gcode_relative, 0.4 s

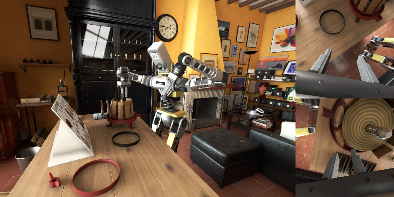R 417 -108 221, 0 0 -100, 98 22 0, 29. L 404 333 306, 20 -43 -88, -91 -42 0, 62. Base. Camera 998 864 425, -64 -74 -20, -76 65 2

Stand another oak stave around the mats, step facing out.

T1 G91 G1 X37.1 Y-96.1 Z-15.0 A-0.1 B-0.4 C-12.1 S28.8
